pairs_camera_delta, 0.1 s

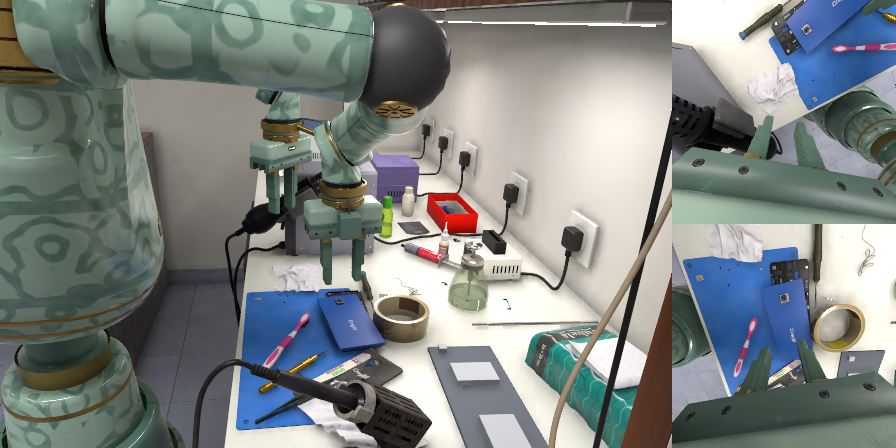R 9 79 815, -1 93 37, 97 -9 25, 36. L -98 -37 940, -3 93 37, -61 28 -75, 30. Base. Camera 1234, 2 -93 -37

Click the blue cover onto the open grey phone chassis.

R: position x=-4 y=-27 z=-16 rotation rx=-0.2 ry=+0.0 rz=+0.1 | L: position x=+0 y=+0 z=+0 | base forward=+0 left=+0 turn_left=+0.0
